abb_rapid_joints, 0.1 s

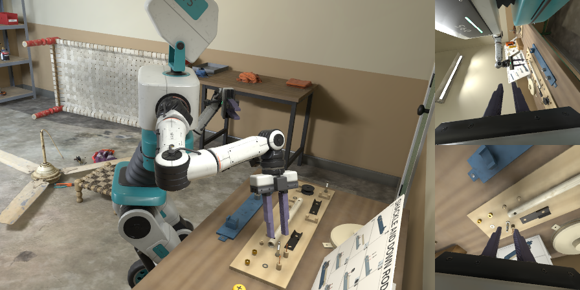R joints 126 100 -122 124 -115 101 -80, 325 -534 82, 8 -37 -93, 98 22 0, 34. L joints 8 3 12 135 -82 95 53, 318 38 245, 5 -100 0, 0 0 -100, 24. Torso joints 296. Base. Camera -31 -1369 701, 18 91 -38, 98 -17 6
T_ROB_R: MoveAbsJ [125.6,100.0,-121.5,123.8,-114.6,100.8,-80.4], vmax, fine, tool0;
T_ROB_R: g_MoveTo 34.3;
T_ROB_L: MoveAbsJ [8.0,2.5,11.5,134.8,-82.3,94.5,53.4], vmax, fine, tool0;
T_ROB_L: g_MoveTo 24.3;
Set_torso [296.1];
Set_base [0.0,0.0,0.0];

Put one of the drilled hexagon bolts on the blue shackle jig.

T_ROB_R: MoveAbsJ [124.6,95.1,-122.2,119.7,-111.3,102.0,-68.5], vmax, fine, tool0;
T_ROB_L: MoveAbsJ [8.1,2.5,11.5,134.7,-82.3,94.5,53.4], vmax, fine, tool0;
Set_base [-0.1,0.0,0.0];
